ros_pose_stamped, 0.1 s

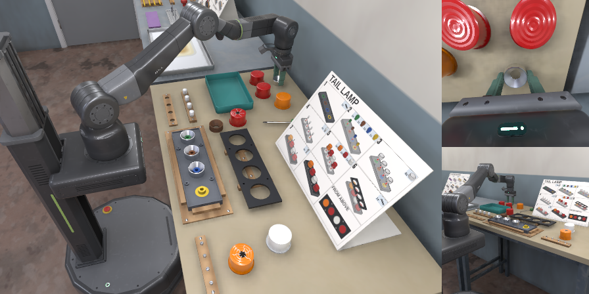R 783 217 20, -1 0 -100, 1 100 0, 49. Base. Camera 236 -891 760, 18 70 -69, 97 -25 0
pose: {position: {x: 0.7829, y: 0.2168, z: 0.0195}, orientation: {x: -0.003, y: -1.000, z: 0.000, w: 0.003}}
gripper: {position: 0.0494}
base: {forward: 0.0000, left: 0.0000, turn_left: 0.000}

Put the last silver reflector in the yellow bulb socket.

pose: {position: {x: 0.7822, y: 0.2166, z: 0.0193}, orientation: {x: -0.003, y: -1.000, z: -0.001, w: 0.003}}
gripper: {position: 0.0445}
base: {forward: 0.0000, left: -0.0001, turn_left: 0.000}
